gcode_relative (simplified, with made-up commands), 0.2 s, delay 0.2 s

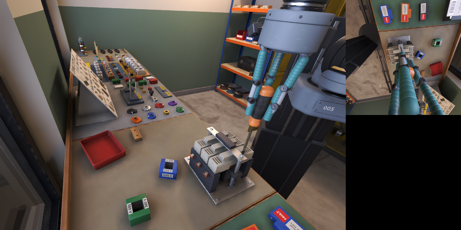R 341 -222 1150, 2 -3 -100, 100 -4 2, 31. Base. Camera 739 -276 1345, -78 -32 -54, -41 91 4

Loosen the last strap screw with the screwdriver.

G91 G1 X-2.4 Y-2.9 Z1.2 A0.4 B0.2 C-9.6 S19.8
